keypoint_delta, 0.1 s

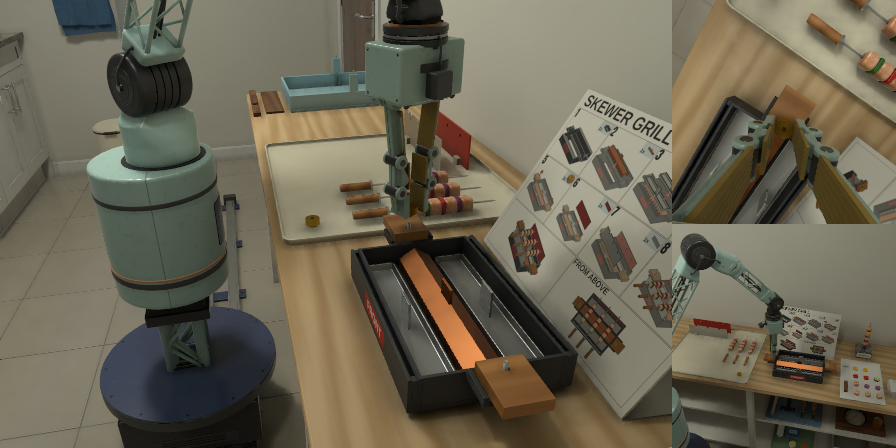R 106 359 790, 0 100 0, 81 0 58, 26. Base. Camera 482, -1 45 89, 100 3 0

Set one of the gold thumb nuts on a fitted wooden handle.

R501512500521499516479499485
